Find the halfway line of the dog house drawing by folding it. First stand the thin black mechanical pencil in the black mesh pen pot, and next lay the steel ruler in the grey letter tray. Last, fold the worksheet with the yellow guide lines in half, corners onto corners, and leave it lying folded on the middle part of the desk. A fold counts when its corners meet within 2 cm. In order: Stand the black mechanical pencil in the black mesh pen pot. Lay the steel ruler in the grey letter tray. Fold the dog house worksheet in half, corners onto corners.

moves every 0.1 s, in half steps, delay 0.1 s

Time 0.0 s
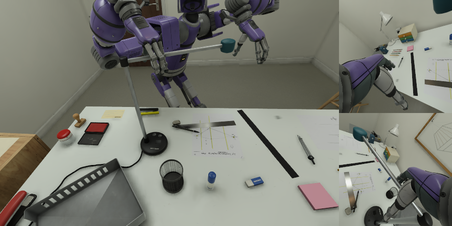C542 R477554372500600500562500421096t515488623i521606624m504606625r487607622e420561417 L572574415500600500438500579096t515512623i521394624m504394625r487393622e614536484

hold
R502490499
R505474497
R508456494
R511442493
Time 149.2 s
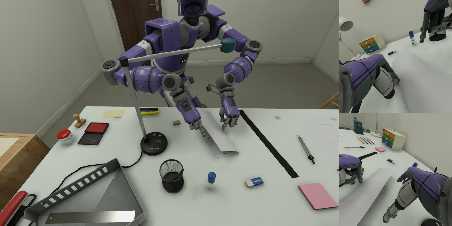C542 R514628371523597509537500407071t515488623i515604624m507543574r490540566e423580416 L550643378485596475476521595000t521456580i517452625m506456574r490460566e600590469

L498522493
L496528499
L496526499
L498516499
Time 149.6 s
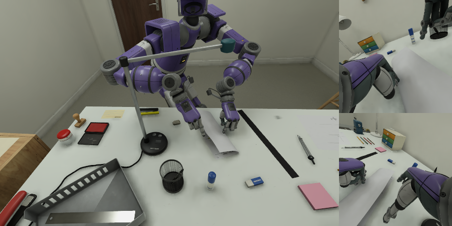C542 R514628371523597509537500407071t515488623i515604624m507543574r490540566e423580416 L549647376485596475476521595000t521456580i518453624m506456574r490460566e598593469

hold
hold
Li499499500
hold
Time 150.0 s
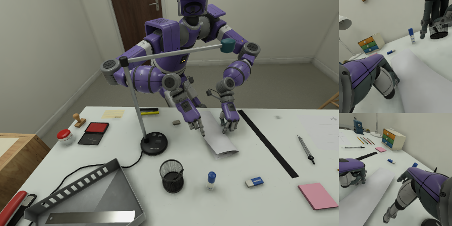C542 R514628371523597509537500407071t515488623i515604624m507543574r490540566e423580416 L549647376485595475476521595000t521456580i517453624m506456574r490460566e598593469

hold
Li499498501
Li499497501
Li499498501
Li500499500
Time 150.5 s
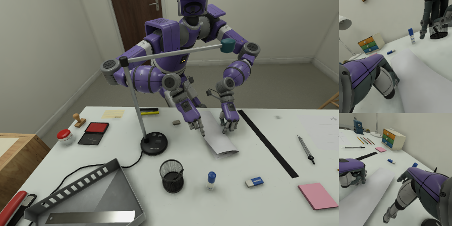C542 R514628371523597509537500407071t515488623i515604624m507543574r490540566e423580416 L549647376485595475476521595000t521456580i517452624m506456574r490460566e598593469

Li500501500
L500504500i499499500
L502496501502500499500i499498501
L505488491
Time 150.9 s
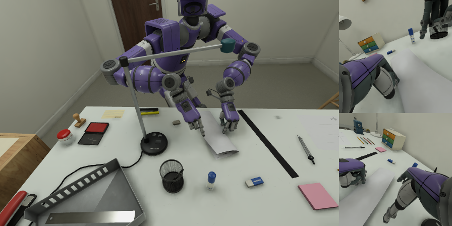C542 R514628371523597509537500407071t515488623i515604624m507543574r490540566e423580416 L549647377485596475476521595000t521456580i517452625m506456574r490460566e598593469

L509480478498502501500
L511486470495502503500e493486489
L511498470i500499500
L504512478498500501500
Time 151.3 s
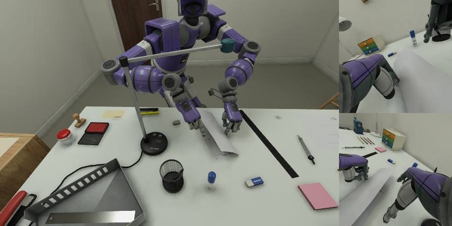C542 R514628371523597509537500407071t515488623i515604624m507543574r490540566e423580416 L551645371484595474476522595000t521456580i517453624m506456574r490460566e597590467

L498522491
L496526499i500498501
L496526499i500498501
L496524501
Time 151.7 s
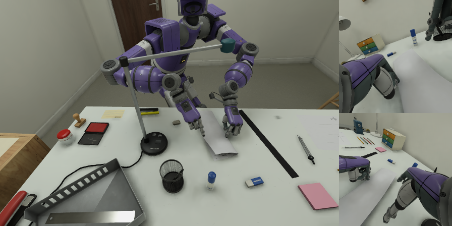C542 R514628371523597509537500407071t515488623i515604624m507543574r490540566e423580416 L551648370483595472476523594000t521456580i518455624m506456574r490460566e595592467

Li499497501
L498512501i499496501
L502498501
L505486489501500502500i499496501
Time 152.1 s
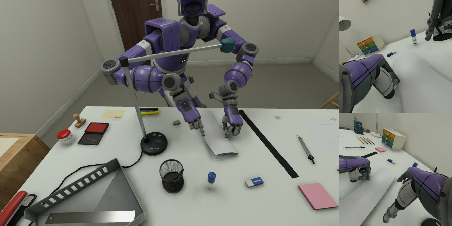C542 R514629371523597509537500407071t515488623i515604624m507543574r490540566e423580416 L551647370483595473476523594000t521456580i517454624m506456574r490460566e595592467

L511478476497500503500
L511484470i500498501
L509500469495502503500
L502514478
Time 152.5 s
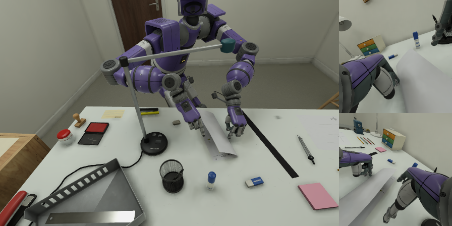C542 R514628371523597509537500407071t515488623i515604624m507543574r490540566e423580416 L552645364481594471476524594000t521456580i517452624m506456574r490460566e593591465

L500522492
L496526499
L496526501e487524500
L496526501e489522503
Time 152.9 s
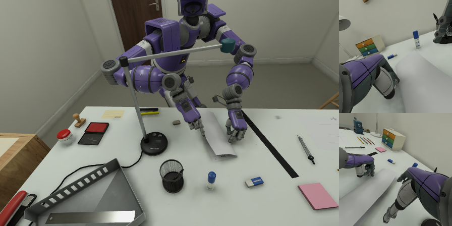C542 R514628371523597509537500407071t515488623i515604624m507543574r490540566e423580416 L552648363481593469477526594000t521456580i518453624m506456574r490460566e591594465

L496524501e491516502
L499512502
L501498502i499499500
L507486492502500501500i499499500
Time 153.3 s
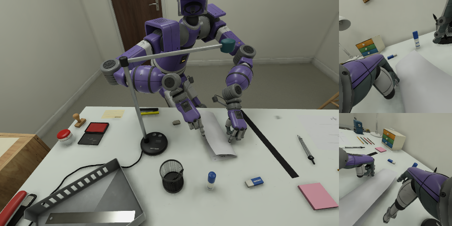C542 R514628371523597509537500407071t515488623i515604624m507543574r490540566e423580416 L553647363481594470477525594000t521456580i517452624m506456574r490460566e592594466

L511478476499500502500
L511484470497500503500i500500501
L509500469495500503500i500501500
L504514478i500501500
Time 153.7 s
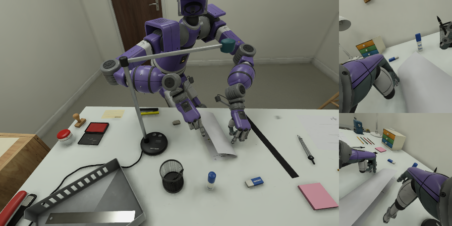C542 R514628371523597509537500407071t515488623i515604624m507543574r490540566e423580416 L554645357479593469476526594000t521456580i517451625m506456574r490460566e589592463

L500522492
L496526499
L496528499
L496524501
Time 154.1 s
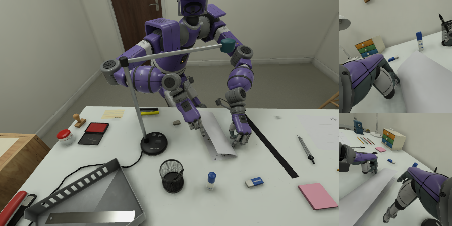C542 R514628371523597509537500407071t515488623i515604624m507543574r490540566e423580416 L554648356479592467476528593000t521456580i517453624m506456574r490460566e586594463

hold
L499512502
L502498501
L507486492502500501500i500499500
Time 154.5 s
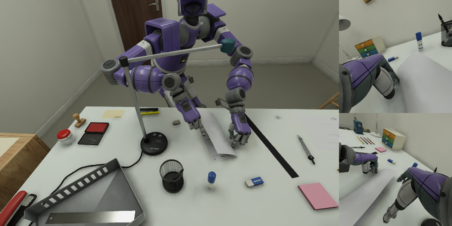C542 R514628371523597509537500407071t515488623i515604624m507543574r490540566e423580416 L554648356479592468476527593000t521456580i517452624m506456574r490460566e586594463

L510478480498502501500
L511484472497502503500i500499500
L509500471497502503500
L504514480498500501500i500498501
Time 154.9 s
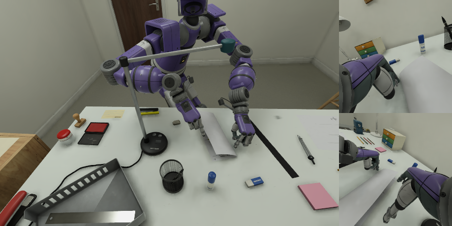C542 R514628371523597509537500407071t515488623i515604624m507543574r490540566e423580416 L556645351477591467477528593000t521456580i518454624m506456574r490460566e583592460

L500522492i500498501
L496526499
L496526499
L496524501i499499500
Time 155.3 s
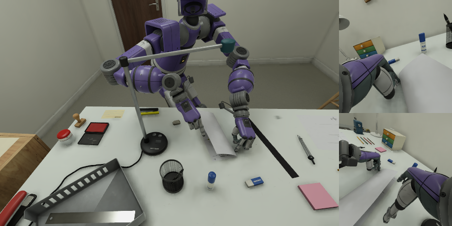C542 R514628371523597509537500407071t515488623i515604624m507543574r490540566e423580416 L556648350477591465477530593000t521456580i518453624m506456574r490460566e579593459

L498522501
L499510502i499498501e502494499
L503496505
L500484513504500499500
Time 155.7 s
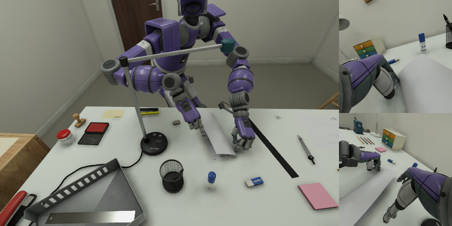C542 R514628371523597509537500407071t515488623i515604624m507543574r490540566e423580416 L556648350477591466477529593000t521456580i517452625m506456574r490460566e580592459

L498474522
L496478522502500499500
Li500501500
hold
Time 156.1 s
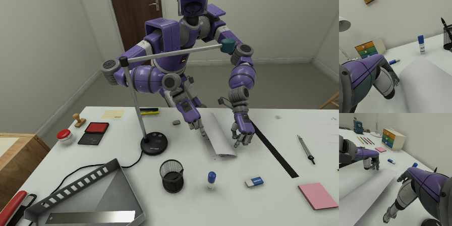C542 R514628371523597509537500407071t515488623i515604624m507543574r490540566e423580416 L555644354478592467477527593000t521456580i517451625m506456574r490460566e586591461

hold
R500508500502504494500 L494488498500504500500
R500516500503508489500 L487476496501510498500
R500524500505512483500e489494509 L473468494502512499500
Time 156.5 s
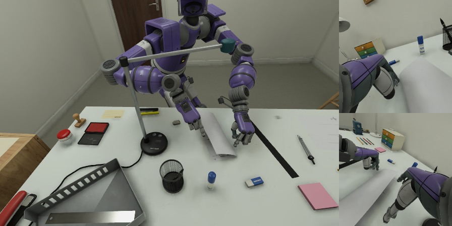C542 R514630371527596509534500406071t515488623i515604624m507543574r490540566e422579417 L554642353477592468480528594000t521456580i517453624m506456574r490460566e586589461

R502530501506514479500e490508514 L462470493502510499500
R502534501507514475500 L456478493500506500500
R502536499508516473500 L459486492500504500500
R502540501508516473500 L464494494
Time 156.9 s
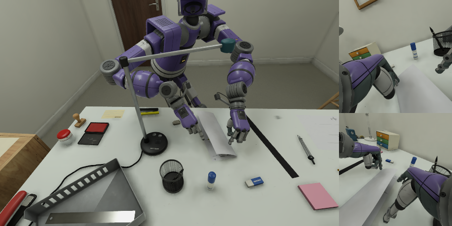C542 R515636371543590510525499403071t515488623i515604624m507543574r490540566e420584421 L546637352476592470485527595000t521456580i517453624m506456574r490460566e582586458

R504538501507516475500 L475494494
R518538503506512481500 L486498498
R534536506503508489500
R540528506
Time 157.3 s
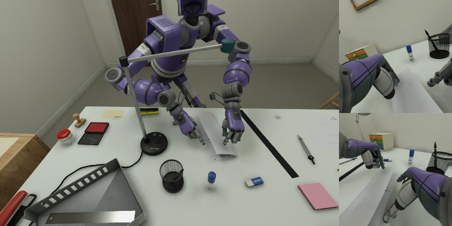C542 R519644371556582509516500401071t515488623i515604624m507543574r490540566e422598426 L542636352476593470485527595000t521456580i517453624m506456574r490460566e580586457

R532518505501502498500
R518508503
hold
hold
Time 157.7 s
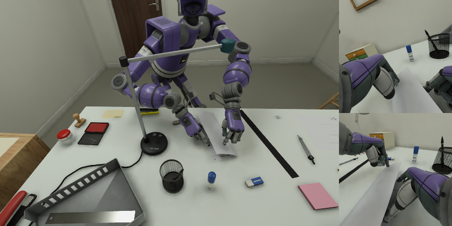C542 R524646372557582509515501401071t515488623i515604624m507543574r490540566e425604426 L542636351476593470485527595000t521456580i517453624m506456574r490460566e580586457

hold
R498502499
R500504500
R500506500
R500506500
R500506500
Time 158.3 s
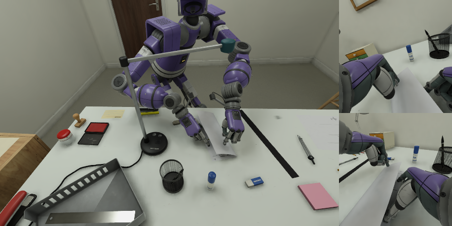C542 R524647372557582509515500401071t515488623i515604624m507543574r490540566e426604427 L542636351476593470485527595000t521456580i517453624m506456574r490460566e580586457

R500506500
R500506500
R499506502
R500500500
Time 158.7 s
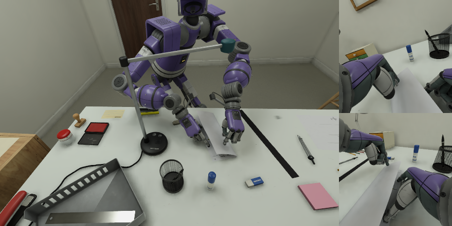C542 R524648372557582509515500401071t516488623i516604624m507543574r490540566e426605427 L542636352476593470485527595000t521456580i517453624m506456574r490460566e580586457

Ri500502499
hold
hold
hold
Ri499504498
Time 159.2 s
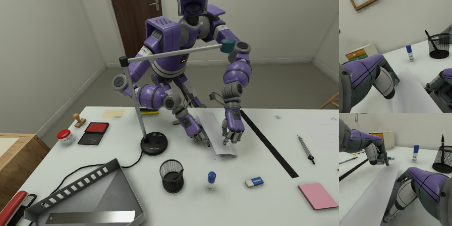C542 R524648372557582509515500401071t515488623i516604624m507543574r490540566e426605427 L542636351476593470485527595000t521456580i517453624m506456574r490460566e580586457

L500504500
Ri499505498 L500516500
L500528500
R500502500 L500538500
L500540500
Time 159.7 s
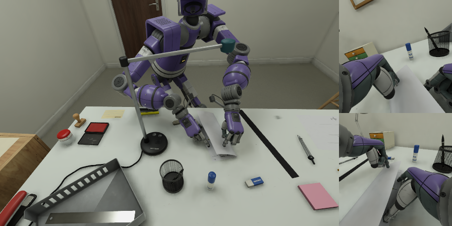C542 R524648372557582509515500401072t515488623i515606624m507543574r490540566e426605427 L542641351476593471485527595000t521456580i517453624m506456574r490460566e578589457

Ri500503499 L500536500
L500530500
L500520500
Ri500499500 L502514501
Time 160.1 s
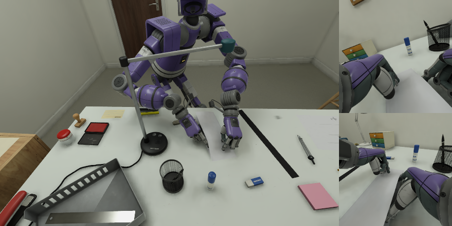C542 R524648372557582509515501401073t516488623i515608623m507543574r490540566e426604427 L542648352476592470485527595000t521456580i517453624m506456574r490460566e575592458

Ri500498501 L508506502
Ri500498501 L514504502
L520504504
L522504502i500498501
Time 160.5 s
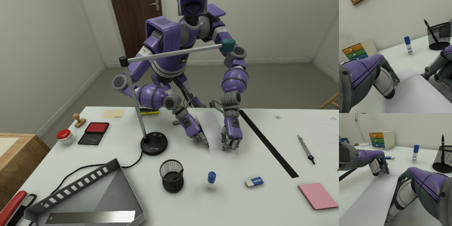C542 R524648372557582509515501401072t516488623i515606623m507543574r490540566e426605427 L544648352476592470485527595000t521456580i517454624m506456574r490460566e577592458

Ri500499501 L522504504
Rt499499500 L520504504i499497501
L514506502
hold
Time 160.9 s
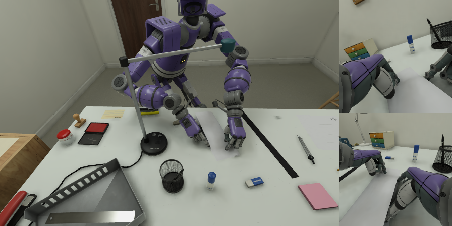C542 R524648372557582509515501401071t515488623i515605624m507543574r490540566e426605427 L547648352476592470486527595000t521456580i517453624m506456574r490460566e579592459

hold
hold
Li499497501
hold
Rt499500500
hold
Rt498500500
Li499496501
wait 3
Li499495502
hold
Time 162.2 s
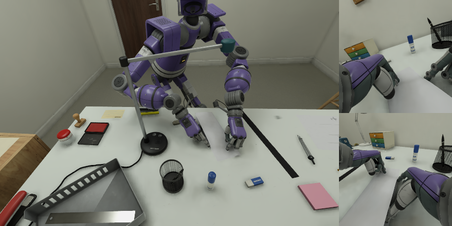C542 R524648372557582509515501401071t515488623i515605624m507543574r490540566e426605427 L547648352476592470485527595000t521456580i517452624m506456574r490460566e579592459

hold
Li499497501
hold
Li499498501
Li499496501
hold
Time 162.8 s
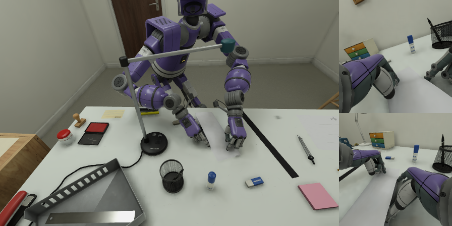C542 R524648372557582509515501401071t515488623i515605624m507543574r490540566e426605427 L547647352476592470485527595000t521456580i517452624m506456574r490460566e579592459

hold
Li499494502
hold
hold
Li500498501
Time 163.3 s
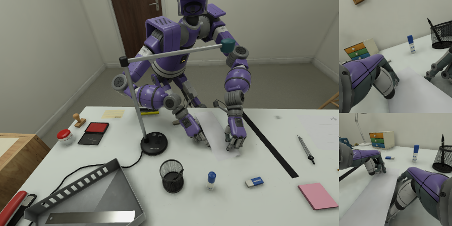C542 R524648372557582509515501401071t515488623i515605624m507543574r490540566e426605427 L547647352476592470486527595000t521456580i517450625m506456574r490460566e579592459

Rt499499500
Li500499500
hold
Li499499500
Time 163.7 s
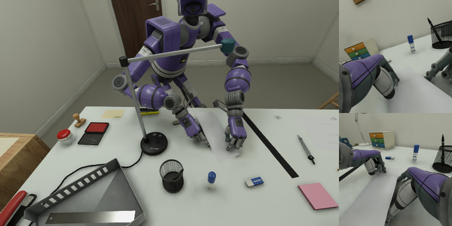C542 R524648372557582509515501401072t515488623i515605624m507543574r490540566e426605427 L547647352476592470485527595000t521456580i517450625m506456574r490460566e579592459

hold
Li499500500
L502506501
hold
Li500501500
hold
Li500504499
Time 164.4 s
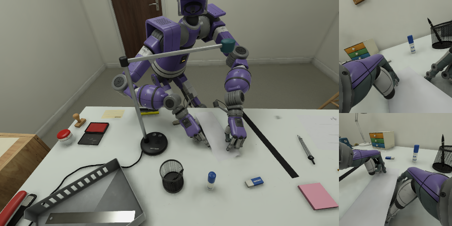C542 R524648372557582509515501401072t515488623i515605624m507543574r490540566e426605427 L547648352476592470485527595000t521456580i517451625m506456574r490460566e579592459

Rt500500499 Li500501499
Li500501499
Li500502499
Rt500501501 Li499498500
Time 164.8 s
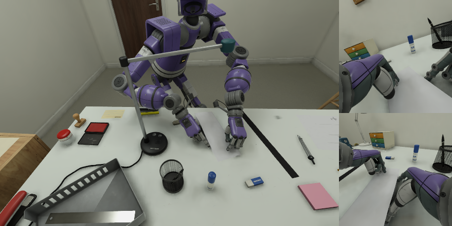C542 R524648372557582509515501401072t515487622i515605624m507543574r490540566e426605427 L547647352476592470485527595000t521456580i517451624m506456574r490460566e579592459

Ri500501500 Li500504499
Li500499500
Li501506498
Li501507497
Li501508497
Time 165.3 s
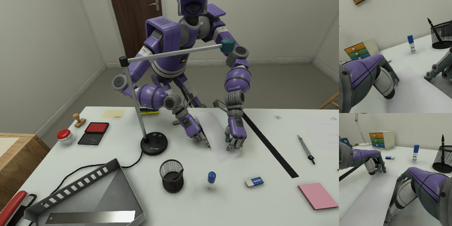C542 R524648372557582509515501401072t515487623i515606624m507543574r490540566e426605427 L547647352476592470485527595000t521456580i517452624m506456574r490460566e579592459

Li501505498
Li501505498
Li501505498
Li501506497
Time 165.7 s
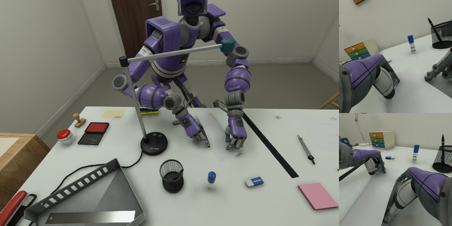C542 R524648372557582509515501401072t515487623i515606624m507543574r490540566e426605427 L548648352476592470485527595000t521456580i518456623m506456574r490460566e579592459

Li501506497
hold
hold
hold
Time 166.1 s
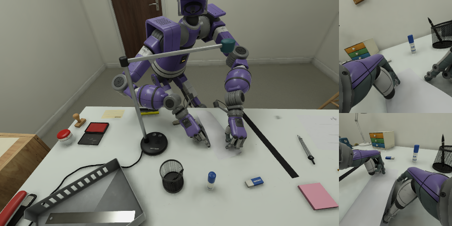C542 R524648372557582509515501401072t515487623i515606624m507543574r490540566e426605427 L548648352476592470485527595000t521456580i519461621m506456574r490460566e579592459

Rt500501500 L499490502
Rt499502500 L499474502
L498456501i499496502e520472497
Rt499501500 L494450507501498498500i498492504
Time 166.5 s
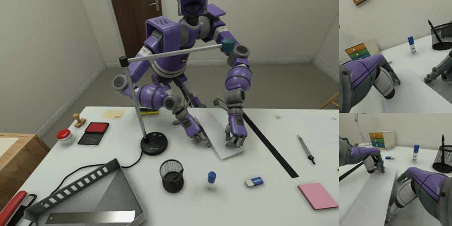C542 R524648372557582509515501401071t515488623i515606624m507543574r490540566e426604427 L547643353476593470485527595000t521456580i519461620m506456574r490460566e581590459

R500502500498500499500t499499499 L490456526503492497500i498492504
R499502502496500499500t499497498 L487470550505486497500i499495502
R499502502494500498500t499496498 L480480573505486497500
L474490588505490497500e550506529
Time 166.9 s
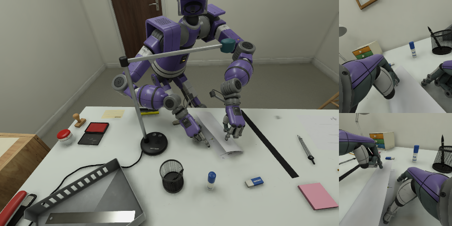C542 R524648372557582507515498401074t515486621i515606624m507543574r490540566e425605428 L545636362481594471479525594000t521456580i517454624m506456574r490460566e590588462

L466498598507496496500
R500502500498500501500 L466502600
L469504591505500497500
Rt498500500 L475502578505500497500e520506516
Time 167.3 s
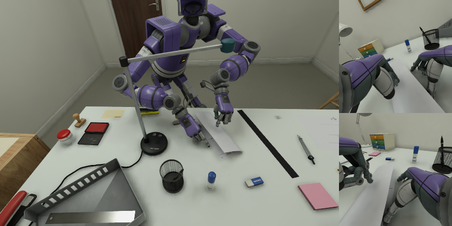C542 R524648372557582506515497401076t516484620i515606624m507543574r490540566e425606428 L539635383484595473477523595000t521456580i517454624m506456574r490460566e598591469

L479502556505500497500e512498508
L484502541504500499500
Rt497500500 L491504522
L498502508
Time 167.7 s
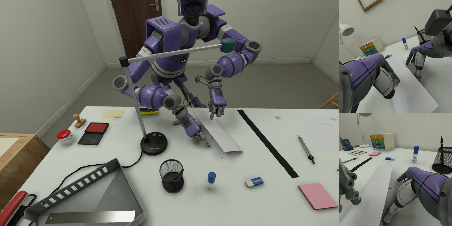C542 R524648372557582506515497401076t516484621i515606624m507543574r490540566e425606428 L536636391484595475477521595000t521456580i518454624m506456574r490460566e600591470

hold
L500500500
L500502500
L501516504501500498500
Rt497501500 L501532504
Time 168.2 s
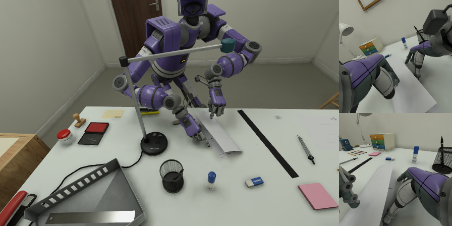C542 R524648372557582506515497401076t515483621i515606624m507543574r490540566e426606428 L536637391485596475477521595000t521456580i517454624m506456574r490460566e600592470

L501540504
L499542502
L500536500
L500530500e496508501
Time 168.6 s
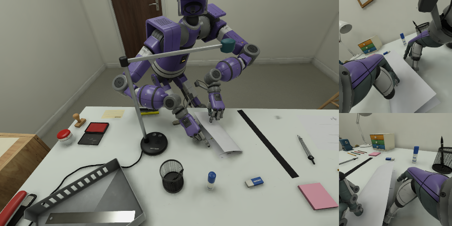C542 R524648372557582506515497401076t515484620i515606624m507543574r490540566e426606428 L536645392485596475477521595000t521456580i518454624m506456574r490460566e599597472

Rt497501500 L500520500e498502499
Rt496501500 L500512500e498504501
L506506502
L511504503
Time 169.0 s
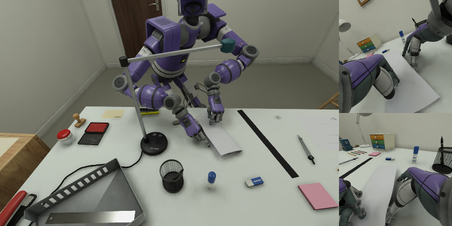C542 R524648372557582506515497401076t515484620i515606624m507543574r490540566e426606428 L537647392485596475477521595000t521456580i518454624m506456574r490460566e599597472

L517504505i500498501
L521504506
L525504507i499497501
L523504507i499497501
